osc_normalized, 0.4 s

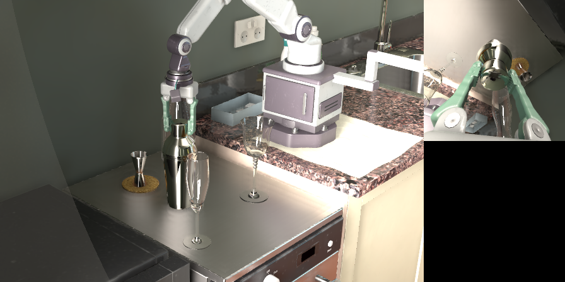R 498 -61 228, 0 0 -100, 33 -94 0, 48. Camera 1738 1025 899, -72 -57 -40, -62 78 1

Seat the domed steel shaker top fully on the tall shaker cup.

[-0.006, 0.003, -0.059, 0.000, 0.000, 0.000, 0.23]
